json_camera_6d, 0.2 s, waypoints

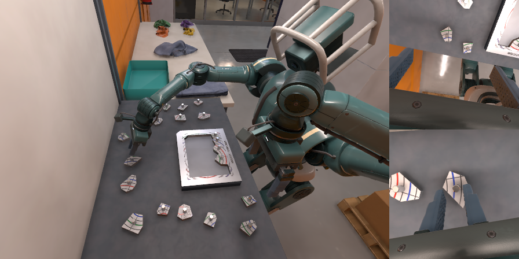R -256 80 789, -44 75 49, -33 -64 69, 26. L 160 95 458, -6 74 68, -13 -68 72, 110. Base. Camera 693, 6 -74 -68
{"right": {"position": [-0.256, 0.080, 0.789], "rotation": [-0.835, -0.148, -0.531, -0.326, -0.644, 0.692], "gripper": 0.026}, "left": {"position": [0.160, 0.095, 0.458], "rotation": [-0.990, 0.043, -0.137, -0.129, -0.677, 0.725], "gripper": 0.110}, "base": [0.000, 0.000, 0.000]}

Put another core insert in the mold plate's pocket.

{"right": {"position": [-0.264, 0.092, 0.798], "rotation": [-0.831, -0.168, -0.530, -0.312, -0.648, 0.695], "gripper": 0.026}, "left": {"position": [0.160, 0.094, 0.458], "rotation": [-0.990, 0.043, -0.137, -0.129, -0.677, 0.724], "gripper": 0.110}, "base": [0.000, 0.000, 0.000]}
